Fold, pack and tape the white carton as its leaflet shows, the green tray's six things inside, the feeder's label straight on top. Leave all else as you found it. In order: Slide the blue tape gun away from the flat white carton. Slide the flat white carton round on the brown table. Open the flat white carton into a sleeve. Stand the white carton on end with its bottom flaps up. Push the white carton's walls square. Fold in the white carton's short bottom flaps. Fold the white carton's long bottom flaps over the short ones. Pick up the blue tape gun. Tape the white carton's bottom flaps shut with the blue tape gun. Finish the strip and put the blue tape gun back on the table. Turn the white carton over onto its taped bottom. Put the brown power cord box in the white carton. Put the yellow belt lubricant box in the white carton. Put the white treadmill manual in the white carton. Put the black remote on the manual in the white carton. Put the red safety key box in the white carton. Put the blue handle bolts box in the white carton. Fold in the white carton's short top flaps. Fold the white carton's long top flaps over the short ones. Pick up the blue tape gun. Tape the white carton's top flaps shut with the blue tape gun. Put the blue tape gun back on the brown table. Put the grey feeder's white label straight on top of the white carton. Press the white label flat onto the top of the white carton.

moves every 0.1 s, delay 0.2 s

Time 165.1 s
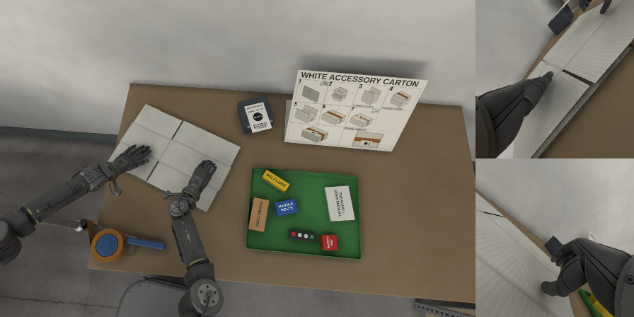C571 R469756328525582552535443574039t513514604i518565606m503566605r490566602l477568592e476705222 L401765333503599511440510421025t547412562i523379581m504371586r486381585l466397571e344690258

L499503497
R501501500t500498500
R501501500 L500502498
L500501498r500499498
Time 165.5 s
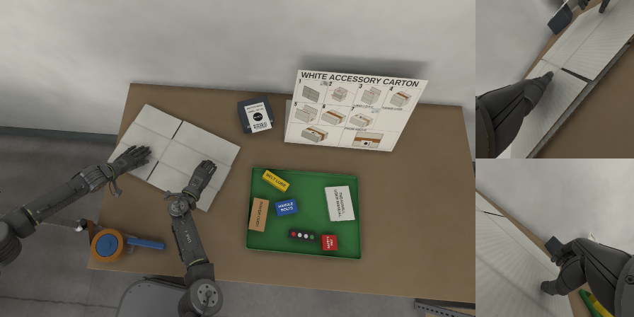C571 R469756328525582552535443574039t512514605i518565606m503566605r490566602l477568592e476705222 L401766333503599511440510421025t547412562i523379581m504371585r486381585l466397571e344691257

Lr500498497
Lr500498497
Rt500497500 Lr499497496
Lm500502502
Lr499497495
L500500498r500498495
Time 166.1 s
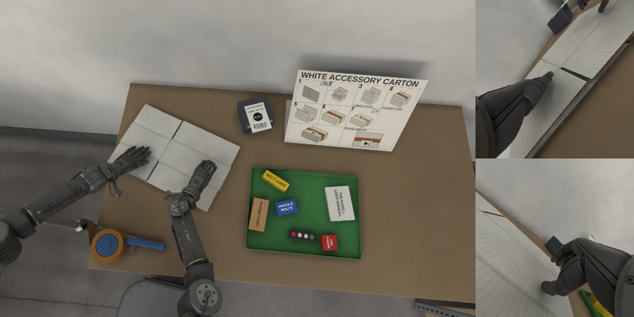C571 R469756328525582551536443574039t512514604i518565606m503566605r490566602l477568592e475704223 L401767332503599511440511421025t547412562i523379581m504370585r485380584l466397571e344691257

Rt500497500 L500501498r500499497
R501501499 Lr500499498
L500501498m500503503r500499500
Rt500496500 Li500502502r500501502
R501502500 L500501498m500503504r500501502
